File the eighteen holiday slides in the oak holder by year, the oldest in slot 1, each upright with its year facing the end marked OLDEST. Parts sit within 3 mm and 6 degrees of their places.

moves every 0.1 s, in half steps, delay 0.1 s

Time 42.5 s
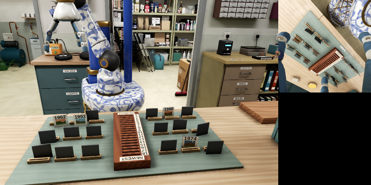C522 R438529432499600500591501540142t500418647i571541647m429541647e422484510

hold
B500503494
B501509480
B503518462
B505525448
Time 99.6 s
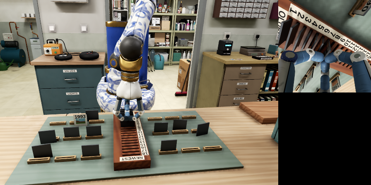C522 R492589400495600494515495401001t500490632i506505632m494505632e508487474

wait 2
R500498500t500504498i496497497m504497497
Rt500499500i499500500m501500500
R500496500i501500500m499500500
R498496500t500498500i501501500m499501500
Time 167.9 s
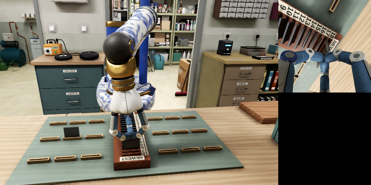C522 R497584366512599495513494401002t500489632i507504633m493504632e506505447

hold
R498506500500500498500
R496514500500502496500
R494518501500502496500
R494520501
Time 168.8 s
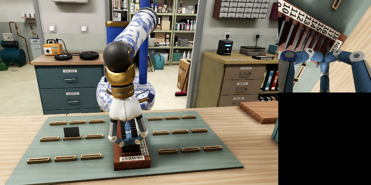C522 R497589366508600494512493401002t500489632i506504633m493504632e509507447

R504502500
hold
hold
hold
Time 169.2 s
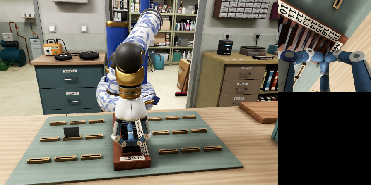C522 R497589366503600494512493401002t500489632i506504633m493504632e511507447

Rt500505497i492495494m507496495
R500498500t500502499i497498498m502499498
R500496500t500499500i501500500m499500500
R500496500t500498500i501501500m499501500
R500494500t500498500i502501500m498501500
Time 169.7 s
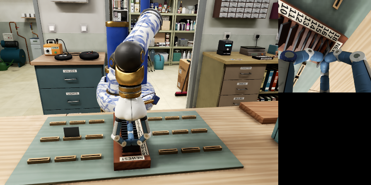C522 R497589366503600494512493401004t500487633i507505633m492505633e511507448

R500494500t500498500i503501500m498501500
R498490500t500494500i507504500m494503500
R492488503t500491500i510506500m490505500
R475488513t500493500i509505500
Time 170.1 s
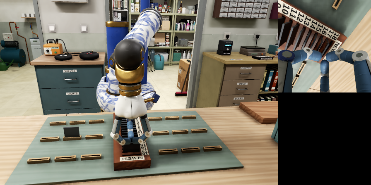C522 R497587366503600494512493401016t500482633i513508633m487508632e510506448

R453488524t500497500
R424492536500500502500e482474514
R403498544e475472513
R393500550e465470512
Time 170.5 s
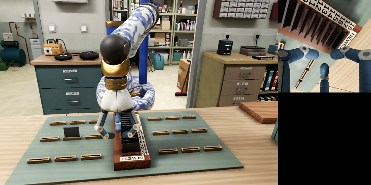C522 R482586373502600493513493401027t500479633i518511633m481511633e506501451

R390500552502498502500e459472511
R390500552e459476507
R391502550e458480505
R399508547500500502500e462488499
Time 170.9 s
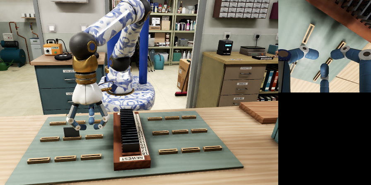C522 R458586383502600494513494401027t500479633i519511633m481511633e497495453

R414516539
R445516525
R471512514
R489506505
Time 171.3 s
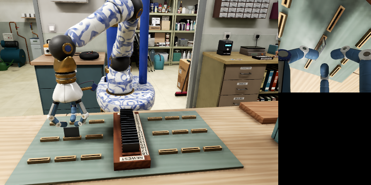C522 R445589389501600494514494401027t500479633i519511633m481511633e491494452

R496502502500500502500
hold
hold
hold
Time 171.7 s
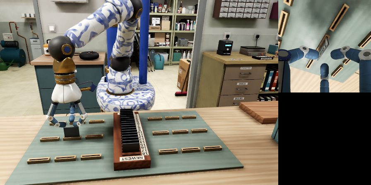C522 R445589389500600494514494401027t500479633i519511633m481511633e491494452

R500504500t500504500i497498500m503499500
R500508500t500506500i496497500m504498500
R500516500i496497500m504498500
R500520500t500504500i495497500m504497500
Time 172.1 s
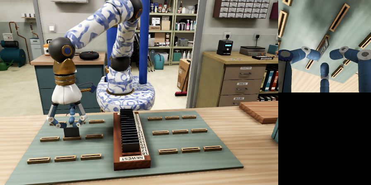C522 R445591389501600494514494401019t500484633i516509633m484509633e491495451

R500520500t500504500i495498500m504497500
R500514500t500504500i495498500m504497500
R500508500t500504500i495497500m505498500
Rt500504500i495497500m505498500
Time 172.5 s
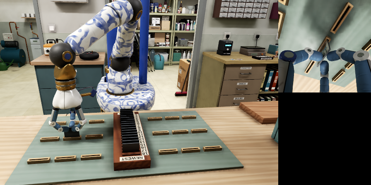C522 R445594389500600494514494401009t500488633i510506633m489506633e491496450

Rt500499500i495497500m505498500
Rt500499500i495497500m505497500
R500496500i495497499m505497499
R500494500t500502499i498498498m502499498
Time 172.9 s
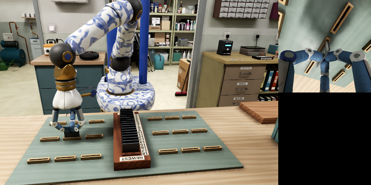C522 R445594389500600494514494401004t500487633i507504634m493504634e491496450

R500490500t500505497i495497494m504497495
R500486500t500508496i492495492m507496493
R500480500t500508495i491495492m509495493
R502474500t500507496m508495494
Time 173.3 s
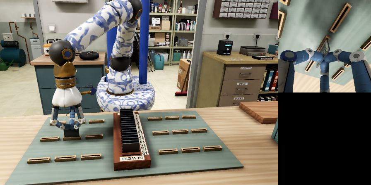C522 R445591389501600494514494401001t500489632i506504633m494504632e491495451

R511452495i491494493
R525432487502500498500
R551430471501500496500e518494514
R577444458501500496500e529506502
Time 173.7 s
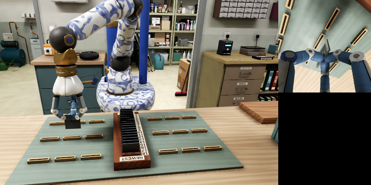C522 R450579386502600494514494401001t500489632i506504633m494504632e493492455

R598468447501500494500
R606488442501500492500
R609498440501500492500
R609500440501500492500
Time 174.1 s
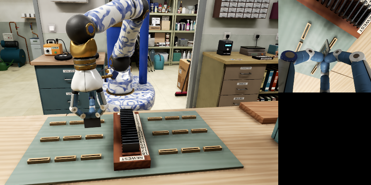C522 R473575375506600496513495401001t500489632i506504633m494504632e499497452

R606500442499500492500
R598500445499500492500e523538471
R579500458499500492500e519534473
R557502471499500494500
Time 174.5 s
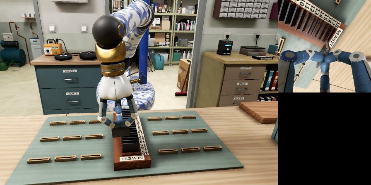C522 R494575364511599496513495401001t500489632i506504633m494504632e504504446

R528508484
R509516493
R500530498
R498542500
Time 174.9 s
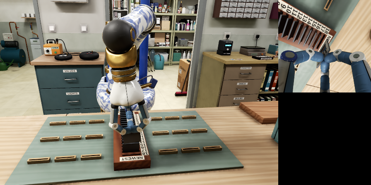C522 R497578362512599496513494401001t500489632i506504633m494504632e505507444

R500536500
R500522500
hold
hold
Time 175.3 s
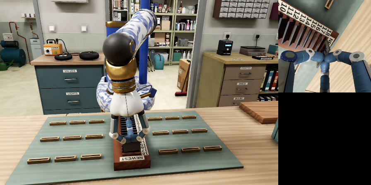C522 R497584362512599496513494401001t500489632i506504633m494504632e506508444

hold
R498506500500500496500
R498514502
R494520501501500496500
R494520501500500500500
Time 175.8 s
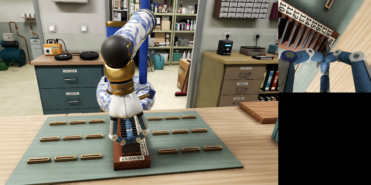C522 R497586362514599496513494401001t500489632i506504633m494504632e505508443

R498516500499500508500
R506510501498500514500
R510508501498500516500
R508506501498500514500
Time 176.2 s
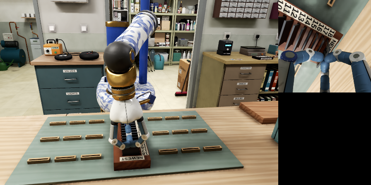C522 R497589362508600495513494401001t500489632i506504633m494504632e508509444

R504502501499500508500
hold
hold
R500498500t500506496i492494493
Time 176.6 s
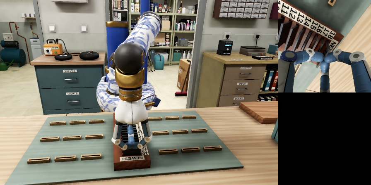C522 R498590362503600494513494401001t500489632i506504633m494504632e510510444

R500496500t500500498i499498496m501499497
R500496500t500488500i512506499m488506500
R500496500t500480501i520511500m480511501
R500494500t500480502i521512501m480511502
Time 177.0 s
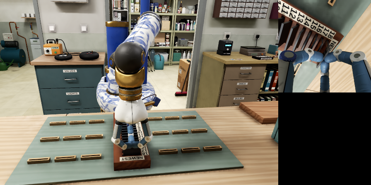C522 R498589362503600494513494401011t500484632i510506631m490506631e510510445

R500492500t500488501i514508501
R500490500t500496500
R500484500
R499468504
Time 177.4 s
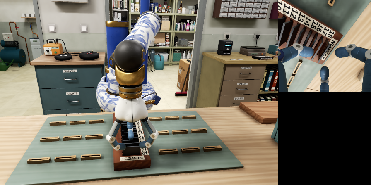C522 R498587362503600494513494401047t500468633i527516632m473516633e510509445

R497454510e500484514
R495448527
R494446545
R491446560
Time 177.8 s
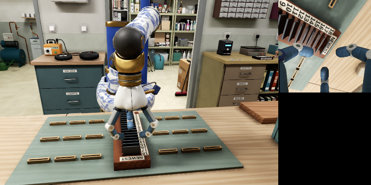C522 R497578366503600494513494401048t500468633i528516632m473516633e509502451

R490446568
R490448568
R490450562e493458557
R493464543
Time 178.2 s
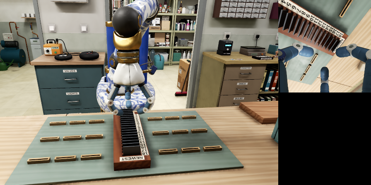C522 R495566380503600493513493401048t500468633i528516632m473516633e508491465

R497478525
R499490510
hold
hold
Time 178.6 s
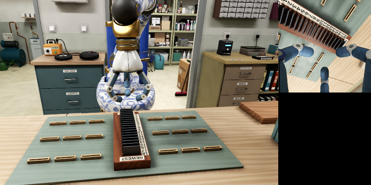C522 R494562385503600494513494401048t500468633i528516632m473516633e507489468

hold
hold
hold
hold
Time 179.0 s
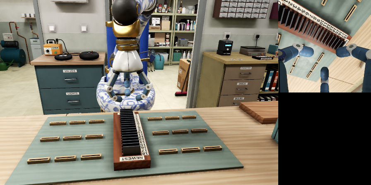C522 R494562384503600494513494401048t500468633i528516632m473516633e507489468

hold
hold
hold
hold
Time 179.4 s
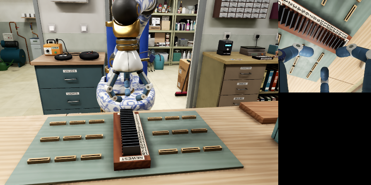C522 R494562384503600494513494401048t500468633i528516632m473516633e507489468

hold
hold
hold
hold
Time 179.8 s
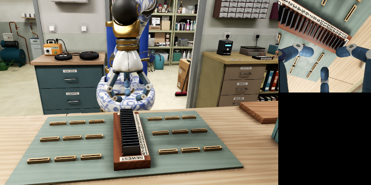C522 R494562384503600494513494401048t500468633i528516632m473516633e507489468

done
